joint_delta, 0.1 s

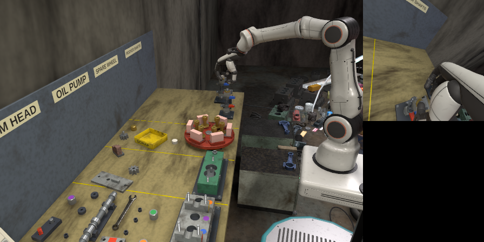R joints 29 8 97 -14 44 -4, 623 -289 211, 2 3 -100, 83 -56 0, 26, tips 23 34 154, 24 99 156, 9 62 105, -14 57 91, -30 55 83. Torso joints 464. Camera 247 1145 737, 37 -81 -46, -92 -39 -4

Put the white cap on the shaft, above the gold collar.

R494502478569526361499t500501500i500500500m500500500r500500502l500500501
